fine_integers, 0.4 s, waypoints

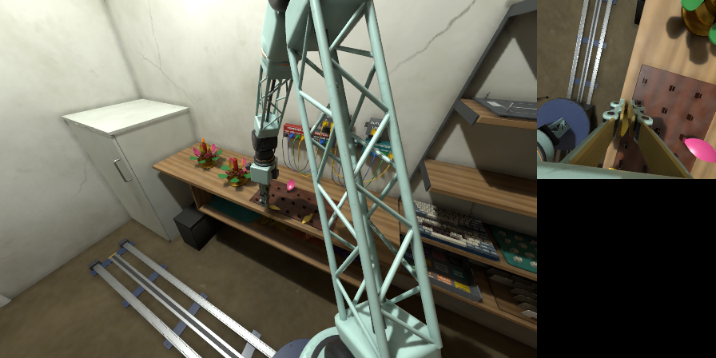R 680 -23 52, 1 0 -100, 75 -67 1, 8. Base. Head -20 37. Camera 62 181 682, 75 -27 -60, -34 -94 0
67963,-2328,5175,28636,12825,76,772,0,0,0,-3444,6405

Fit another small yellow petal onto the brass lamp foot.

73876,-3229,6817,24769,19343,16,765,-12,7,1,-3436,6406
